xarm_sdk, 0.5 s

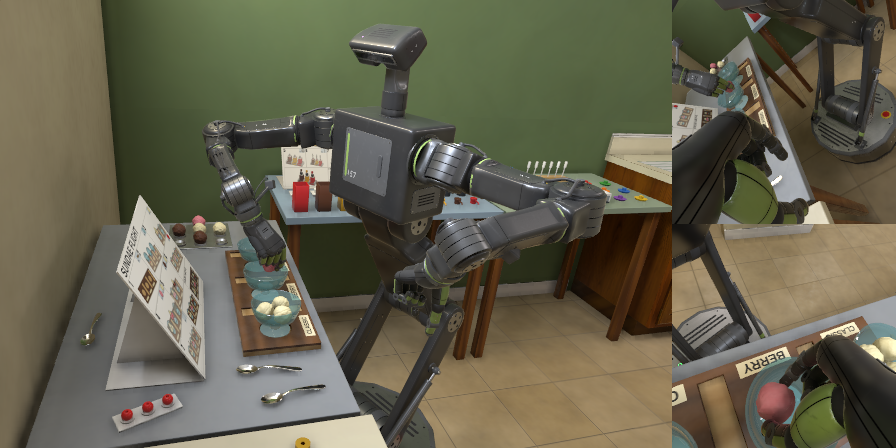R 298 -123 105, -19 -33 -93, -30 92 -26, 23, tips 15 20 124, 15 72 125, 7 45 63, -10 43 56, -22 42 51. L 333 418 232, 0 0 -100, 41 91 0, 28, tips 15 -17 124, 16 -77 125, 6 -44 74, -10 -40 66, -21 -39 59. Base. Camera 989 891 722, -62 -69 -38, -76 64 8
right.set_servo_cartesian([297.7, -122.6, 104.6, -164.2, -15.6, -166.3])
right.set_gripper_position(208)
right.move_thumb(15.1, 19.9, 124.1)
right.move_index(14.8, 72.0, 125.5)
right.move_middle(6.7, 44.6, 62.6)
right.move_ring(-10.4, 43.0, 55.9)
right.move_little(-22.0, 41.9, 51.3)
left.set_servo_cartesian([332.5, 417.7, 232.2, -179.9, 0.3, 156.0])
left.set_gripper_position(252)
left.move_thumb(15.4, -16.7, 124.4)
left.move_index(15.5, -76.6, 125.4)
left.move_middle(6.4, -43.6, 74.3)
left.move_ring(-9.5, -40.3, 65.6)
left.move_little(-21.4, -39.4, 59.4)
base.move(0.0, 0.0, 0.0)

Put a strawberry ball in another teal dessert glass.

right.set_servo_cartesian([299.1, -121.4, 77.7, -164.4, -15.4, -166.4])
right.set_gripper_position(74)
right.move_thumb(16.0, 31.6, 122.1)
right.move_index(16.2, 60.4, 123.3)
right.move_ring(-10.7, 43.3, 55.6)
right.move_little(-21.3, 41.0, 52.0)
left.set_servo_cartesian([332.7, 417.7, 232.2, -180.0, 0.2, 156.0])
left.set_gripper_position(250)
left.move_thumb(15.4, -16.5, 124.4)
left.move_index(15.5, -76.7, 125.4)
left.move_middle(6.5, -43.6, 73.8)
left.move_ring(-9.5, -40.3, 65.7)
left.move_little(-21.0, -39.4, 59.5)
